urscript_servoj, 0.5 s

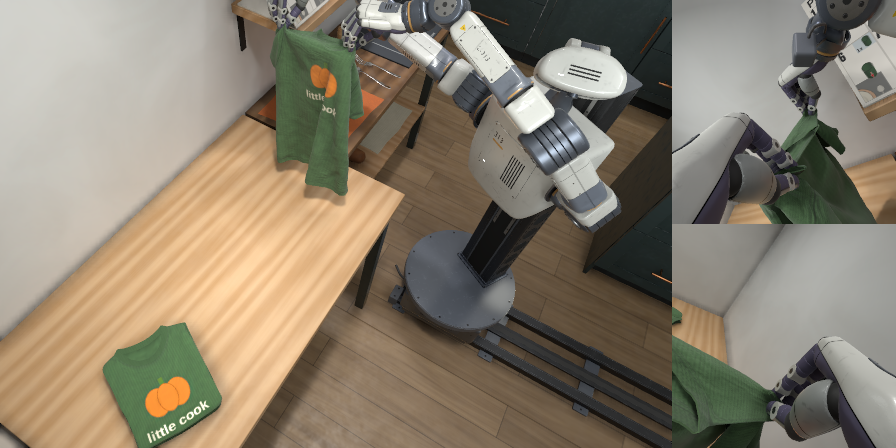R joints 120 64 -65 81 -100 83 -167, 565 -444 1273, 41 2 -91, 91 4 41, 0, tips 18 33 123, 21 48 125, 4 43 124, -12 47 121, -28 49 109. L joints 139 -9 -84 62 97 -56 42, 463 -279 1300, 31 -32 -89, -63 64 -45, 2, tips 15 -38 126, 21 -54 127, 4 -55 125, -14 -51 124, -27 -49 110. Torso joints 562. Base. Camera 975 471 1917, -32 -46 -83, -87 48 7
servoj([2.0935, 1.1240, -1.1360, 1.4075, -1.7496, 1.4573, -2.9183]) # right
rq_move(255) # right
set_thumb([0.018, 0.033, 0.123]) # right
set_index([0.021, 0.048, 0.125]) # right
set_middle([0.004, 0.043, 0.124]) # right
set_ring([-0.012, 0.047, 0.121]) # right
set_little([-0.028, 0.049, 0.109]) # right
servoj([2.4217, -0.1491, -1.4601, 1.0839, 1.6900, -0.9843, 0.7288]) # left
rq_move(251) # left
set_thumb([0.015, -0.038, 0.126]) # left
set_index([0.021, -0.054, 0.127]) # left
set_middle([0.004, -0.055, 0.125]) # left
set_ring([-0.014, -0.051, 0.124]) # left
set_little([-0.027, -0.049, 0.110]) # left
set_torso([0.562])
set_base([0.000, 0.000, 0.0000])

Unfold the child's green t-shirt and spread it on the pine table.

servoj([2.1128, 1.1207, -1.1280, 1.3880, -1.7539, 1.4743, -2.9295]) # right
set_thumb([0.018, 0.060, 0.112]) # right
set_index([0.019, 0.032, 0.117]) # right
set_middle([0.005, 0.038, 0.121]) # right
servoj([2.4349, -0.1545, -1.4500, 1.0628, 1.6826, -0.9889, 0.7198]) # left
rq_move(255) # left
set_thumb([0.019, -0.072, 0.110]) # left
set_index([0.019, -0.031, 0.116]) # left
set_middle([0.005, -0.049, 0.122]) # left
set_ring([-0.012, -0.044, 0.120]) # left
set_base([0.000, 0.000, 0.0001])
